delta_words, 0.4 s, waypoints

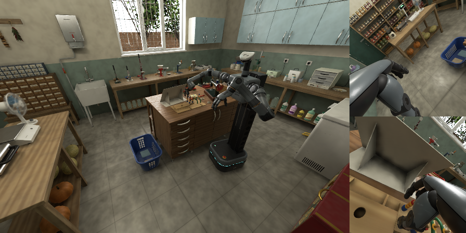R 156 740 1731, -2 100 2, -34 -2 94, 27, tips 17 16 124, 26 76 125, 6 44 75, -13 40 67. L 351 485 920, 0 100 0, 96 0 28, 96, tips 17 13 122, 29 -106 123, 6 -107 125, -18 -107 121. Base. Camera 895, -1 53 85, 100 2 0

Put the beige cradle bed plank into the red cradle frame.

R left 49 down 39 near 66 cw 2 open 1t500500500i500501499m500501500r500500500 L right 0 B500500500
